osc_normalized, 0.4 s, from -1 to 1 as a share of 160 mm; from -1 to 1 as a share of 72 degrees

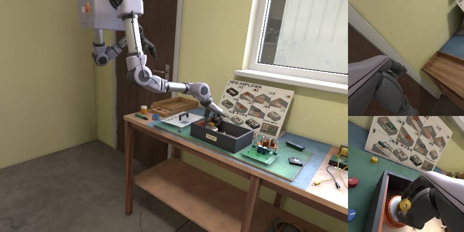R 460 -384 78, 0 2 -100, 98 -21 -1, 24, tips 15 27 124, 22 66 125, 5 66 125, -12 41 59, -27 37 54. L 440 320 353, 0 0 -100, -100 0 0, 96, tips 15 12 123, 26 -105 124, 5 -106 125, -16 -106 122, -40 -102 103. Base. Camera -432 -1283 536, 55 77 -32, 83 -56 7

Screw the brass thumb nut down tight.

[0.007, -0.009, -0.001, 0.004, 0.000, -0.643, 0.81, 0.000, 0.000, 0.000, 0.000, 0.000, 0.000, 0.000, 0.000, 0.000, 0.000, 0.005, -0.015, -0.001, 0.009, -0.016, 0.000, 0.000, 0.000, 0.000, 0.000, 0.000, -1.00, 0.000, 0.000, 0.000, 0.000, 0.000, 0.000, 0.000, 0.000, 0.000, 0.000, 0.000, 0.000, 0.000, 0.000, 0.000, 0.000, 0.000, 0.000]
